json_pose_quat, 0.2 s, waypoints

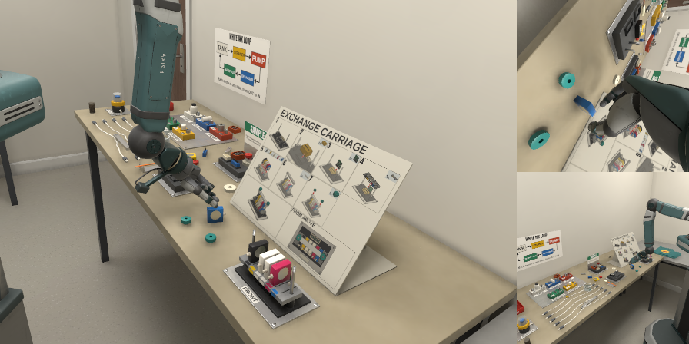R 366 -347 54, -7 -76 -65, 95 15 -27, 23, tips 15 20 124, 15 73 125, 6 44 74. Base. Camera -479 -528 541, 90 8 -42, 12 -99 7
{"arm": {"position": [0.366, -0.347, 0.054], "rotation": [0.220, 0.549, 0.724, -0.355], "gripper": 0.023, "thumb": [0.015, 0.020, 0.124], "index": [0.015, 0.073, 0.125], "middle": [0.006, 0.044, 0.074]}, "base": [0.000, 0.000, 0.000]}

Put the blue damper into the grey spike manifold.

{"arm": {"position": [0.366, -0.347, 0.038], "rotation": [0.218, 0.552, 0.723, -0.353], "gripper": 0.014, "thumb": [0.015, 0.026, 0.124], "index": [0.015, 0.066, 0.125]}, "base": [0.000, 0.000, -0.001]}
